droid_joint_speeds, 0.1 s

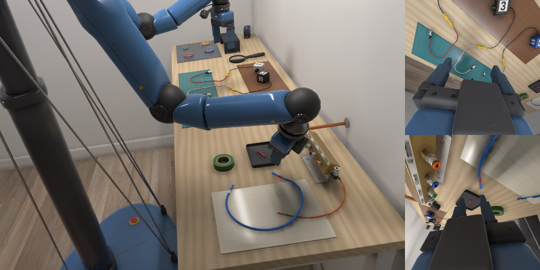R joints 49 21 79 24 -113 32, 423 -482 69, 12 43 -89, -94 -23 -23, 35. L joints -12 39 76 0 -115 12, 629 103 197, 0 0 -100, 0 -100 0, 94. Torso joints 714. Base. Camera -64 -1044 623, 36 76 -54, 86 -49 -11

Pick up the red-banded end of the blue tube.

[0.16, 0.24, -0.58, 0.20, -0.03, 0.43, 0.63, 0.00, 0.00, 0.00, 0.00, 0.00, 0.00, 0.00, 0.000, 0.000, 0.000, 0.00]
